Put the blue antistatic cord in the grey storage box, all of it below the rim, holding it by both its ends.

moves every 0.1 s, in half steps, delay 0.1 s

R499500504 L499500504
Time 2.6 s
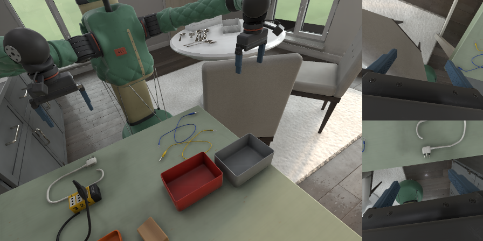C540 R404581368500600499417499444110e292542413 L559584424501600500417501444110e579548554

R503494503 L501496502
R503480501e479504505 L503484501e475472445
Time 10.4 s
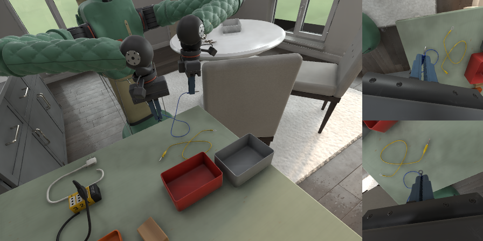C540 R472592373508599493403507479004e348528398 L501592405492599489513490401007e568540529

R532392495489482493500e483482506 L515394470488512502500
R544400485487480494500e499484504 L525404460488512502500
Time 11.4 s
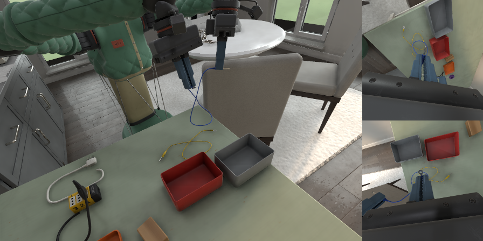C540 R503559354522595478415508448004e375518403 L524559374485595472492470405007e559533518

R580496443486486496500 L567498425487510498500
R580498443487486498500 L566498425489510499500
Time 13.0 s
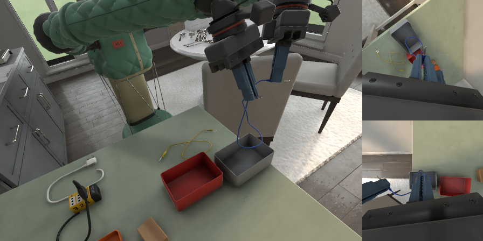C540 R532557333531590469426502433004e408524412 L549557347482590461480458411007e538536495

hold
R502500506
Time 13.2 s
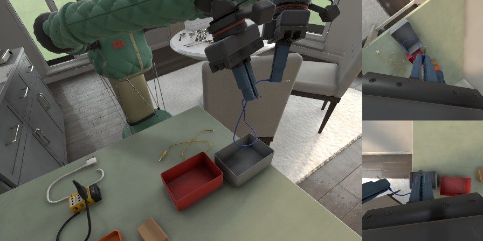C540 R532557333531590469426502433004e408524412 L549557347482590461480458411007e538536495

hold
hold
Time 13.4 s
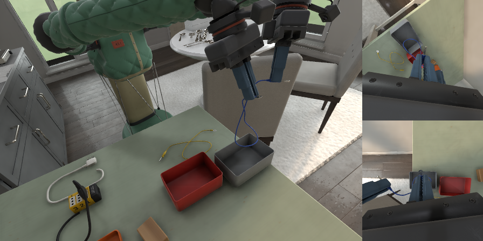C540 R532557333531590469426502433004e408524412 L549557347482590461480458411007e538536495

hold
hold
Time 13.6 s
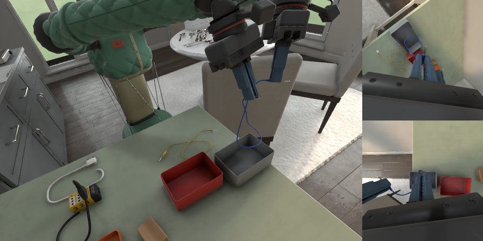C540 R532557333531590469426502433004e408524412 L549557347482590461480458411007e538536495

hold
hold
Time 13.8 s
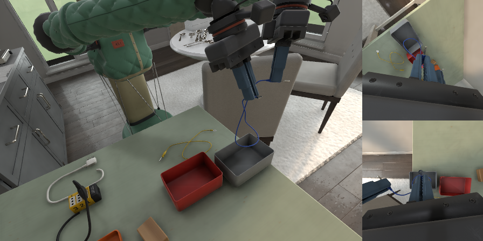C540 R532557333531590469426502433004e408524412 L549557347482590461480458411007e538536495

hold
R501510504 L494514506
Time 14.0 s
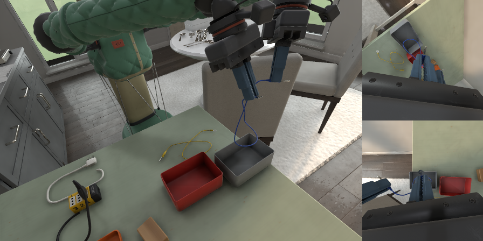C540 R532557333531590469426502433004e408524412 L549557347482590461480458411007e538536495

R504524505 L496528506
R506550504 L499552504
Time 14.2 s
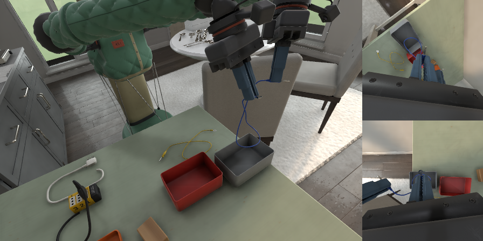C540 R532557333531590469426502433004e408524412 L549558347482590461480458411007e538536495

R508570506e482548477 L503572503500502500500e433530445
R508580504498498501500 L505582503500506500500e430530441
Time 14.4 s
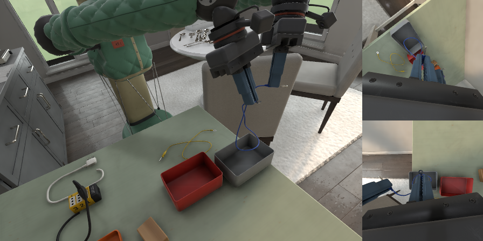C540 R533564334531590469426502433004e408528411 L548564347482590461479458412007e540541496

R508580506499494503500 L501580504501512497500e422534438
R505580509499494503500 L495578504503516495500
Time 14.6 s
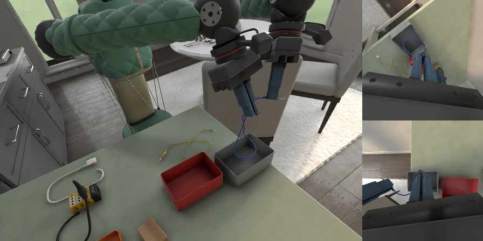C540 R533570333531590468426502433004e407529410 L549571346481590462478458412007e541542496

R504576507499494503500 L492578503503516495500
R502576506499494503500 L490574501501516496500
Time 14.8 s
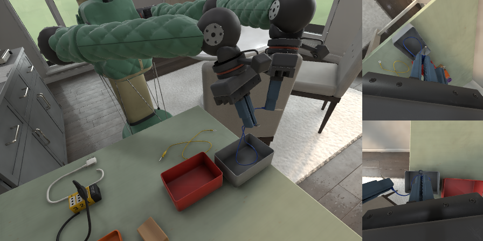C540 R534579334531590469428501431004e407533409 L549579346481591464472459413007e540546495

R499574504499494503500 L490574501501516496500
R491568503499494503500 L480568498503518497500
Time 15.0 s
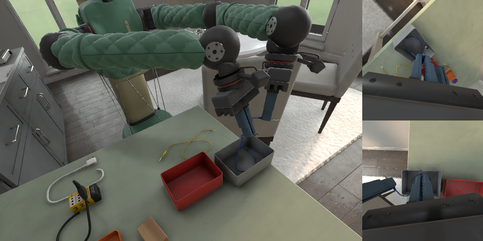C540 R534587334530590469429500429004e407537408 L547586346480592465466461415007e540550494

R484566501499494503500 L471566495503518497500
R479562501499494503500 L465562495501518497500
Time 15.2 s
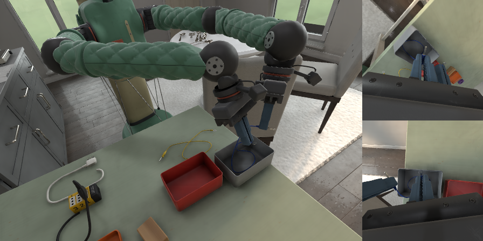C540 R533594334530590469431499428004e406540407 L546593345479592468461462416007e538554492

R481562500499494503500 L466562499501516496500
R488558502 L471558501501512497500
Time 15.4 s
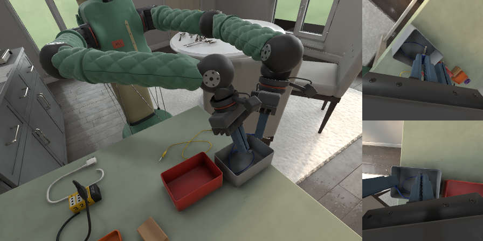C540 R531601334530590469432498427004e403543406 L544600344478593470455463418007e535557490

R494556502 L475558502
R499556504e486546490 L482556504500504500500e401522436
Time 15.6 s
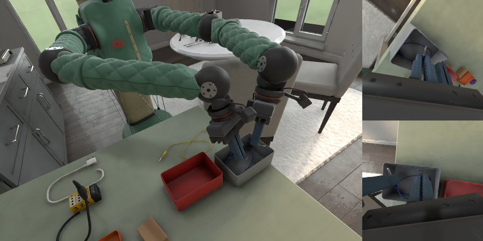C540 R530607333530590469433497426004e402546405 L542606343478593471452464420007e533560489

R499554504 L483552506e404516441
R501544504 L485542507e404516441
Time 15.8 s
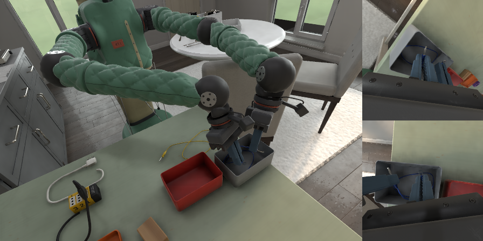C540 R529613333530590469433497426004e402548404 L541612343478593472452464420007e532563488

R499540504 L483536506e402524442
R501526504 L483526506e402522442
